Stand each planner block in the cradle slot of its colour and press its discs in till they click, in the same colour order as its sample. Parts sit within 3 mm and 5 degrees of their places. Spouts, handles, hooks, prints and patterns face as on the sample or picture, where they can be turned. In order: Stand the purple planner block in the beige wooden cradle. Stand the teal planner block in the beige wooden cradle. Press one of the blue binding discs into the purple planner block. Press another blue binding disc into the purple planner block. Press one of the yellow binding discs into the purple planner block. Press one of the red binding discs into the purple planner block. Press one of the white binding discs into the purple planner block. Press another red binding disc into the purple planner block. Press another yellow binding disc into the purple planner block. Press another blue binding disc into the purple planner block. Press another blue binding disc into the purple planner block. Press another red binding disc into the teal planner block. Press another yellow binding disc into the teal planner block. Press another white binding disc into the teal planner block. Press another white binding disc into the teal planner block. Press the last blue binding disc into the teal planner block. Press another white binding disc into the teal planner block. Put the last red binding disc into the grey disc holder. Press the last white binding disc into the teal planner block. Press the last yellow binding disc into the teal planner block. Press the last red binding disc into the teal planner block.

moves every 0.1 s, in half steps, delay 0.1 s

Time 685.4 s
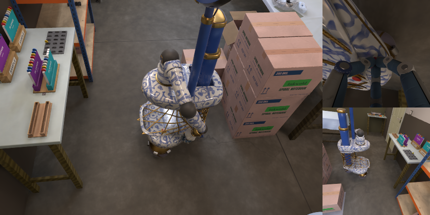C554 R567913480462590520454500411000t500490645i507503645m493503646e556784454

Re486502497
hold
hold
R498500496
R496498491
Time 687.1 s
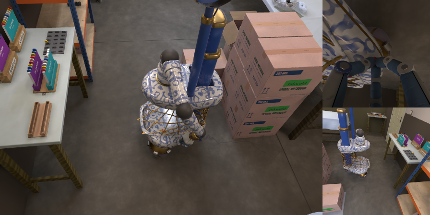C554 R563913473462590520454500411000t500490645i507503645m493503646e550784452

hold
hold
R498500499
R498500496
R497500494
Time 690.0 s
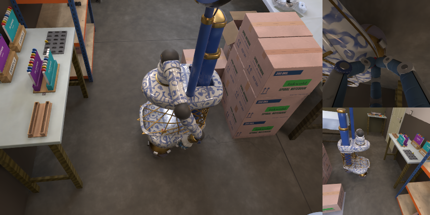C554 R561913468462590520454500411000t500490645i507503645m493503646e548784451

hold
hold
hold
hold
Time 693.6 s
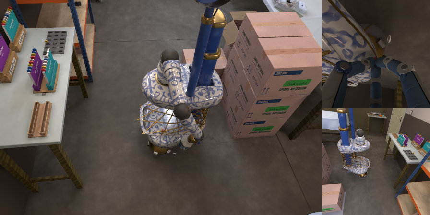C554 R560913467462590520454500411000t500490645i507503645m493503646e547784451

R497500494
R497500494
R497500494
R498500496
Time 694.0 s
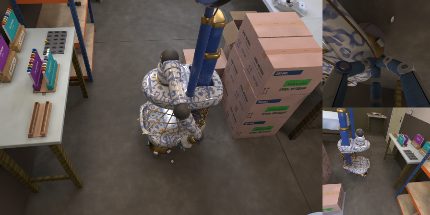C554 R560913466462591519454500411000t500490645i507503645m493503646e547784451

hold
hold
hold
hold
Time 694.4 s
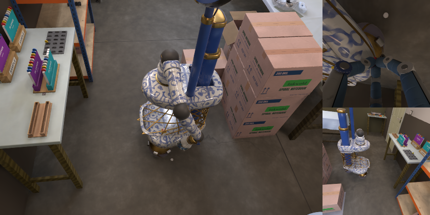C554 R559913465462590519454500411000t500490645i507503645m493503646e546784451

hold
R501490491
R502478485
R503470479
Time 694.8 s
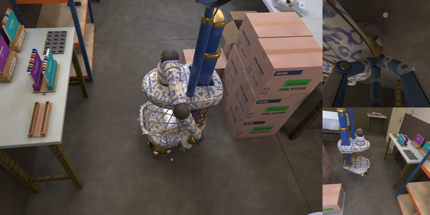C554 R559912464462591519454500411000t500490645i507503645m493503646e546783451

R505466475
R506464473
R509464475
R513464477499500495500
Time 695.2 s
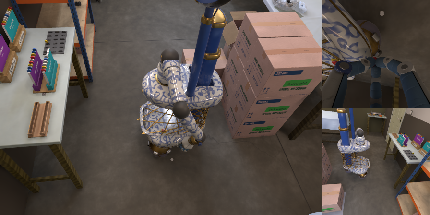C554 R561905459462591519454500411000t500490645i507503645m493503646e545777449

R517462475495498488500
R526454471491496483500
R534448469490496481500e474446490
R537444468491496476500t501524484m511482488e473442491
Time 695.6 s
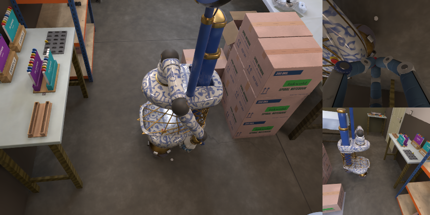C554 R566896453470594514456500410000t500490645i507503645m493503646e543769447

R539442467491494476500e472440493
R540440466490494478500
R540442466490496478500
R536448470490496478500
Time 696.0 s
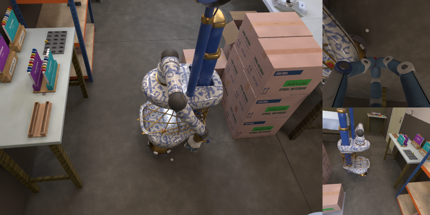C554 R574884446486599507459500409000t500490645i506503645m493503646e537756446

R531454474491496479500
R523466481495498485500
R518476485496498491500
R508488493
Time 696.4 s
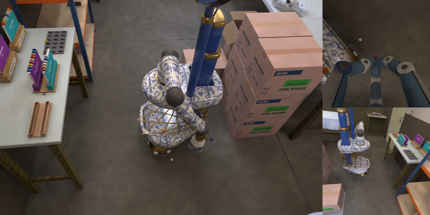C554 R580876441498600501461500408000t500490645i506503645m493503646e533748446

R502494497
hold
R500500500
R497500501
R487494502
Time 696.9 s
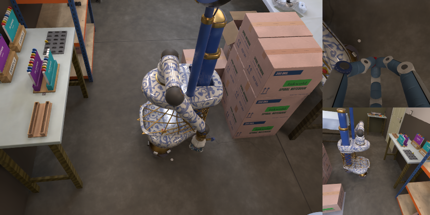C554 R581874440499600500462500408000t500490645i506503645m493503646e533747446

R472488500501498498500
R453480501
R437472501500496500500
R425466503500494500500
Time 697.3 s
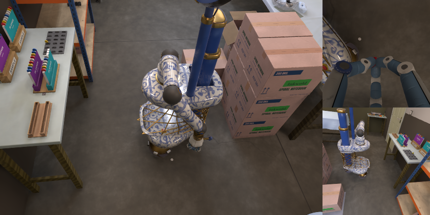C554 R576872440500600500462500407000t500490645i506503645m493503646e528743447

R418462502500494500500
R414462501e430456522
R414462501502496501500
R413462503502494501500
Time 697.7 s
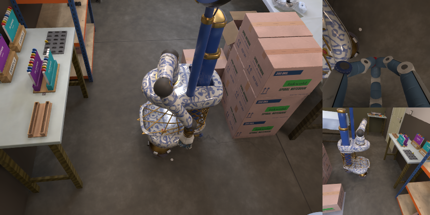C554 R559865441501600500466500406000t500490645i506503645m493503646e516733450

R413460503502494501500
R416462502502494501500
R414462501
R414462501501496503500
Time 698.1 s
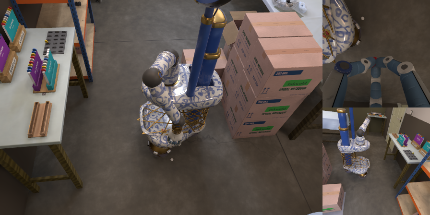C554 R541857441501600500470500405000t500490645i506503645m493503646e502724457

R415462504500494500500
R416462502500494500500
R415462504502496501500e440474556
R415462504502496501500e441478558
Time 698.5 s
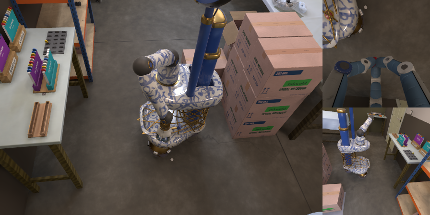C554 R523849441501600499473500404000t500490645i506503645m493503646e490716468

R415460507502494501500e445476563
R418460511500494500500
R419458516500494500500
R423456522500494500500
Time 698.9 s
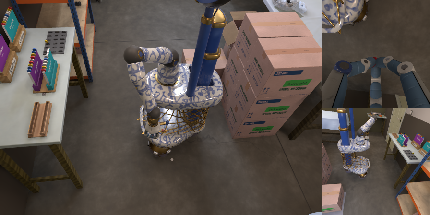C554 R506840443500600500477500403000t500490645i506503645m493503646e479711481

R424454528502494501500
R426452536502494501500
R432452542500494500500e481472581
R440450549500494500500e488472585
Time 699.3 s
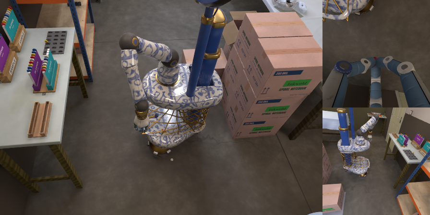C554 R489831448500600500481500402000t500490645i506503645m493503646e473704497

R444450553502494501500
R448450558502494501500
R453450563501494498500
R458452568501494498500
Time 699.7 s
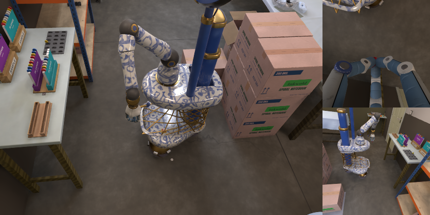C554 R477820459499600500485500401000t500490645i506503645m493503646e473697514

R465452572e527470582
R470452573502496501500e535470580
R472454576503494499500
R474454577501494498500
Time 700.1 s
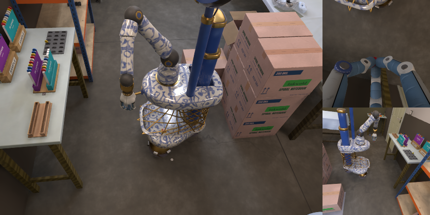C554 R469810474500600500489500401000t500490645i506503645m493503646e479691532

R474452577501494498500
R474452577e556482571
R474454577501496498500e554490570
R474454577500494500500e552496569
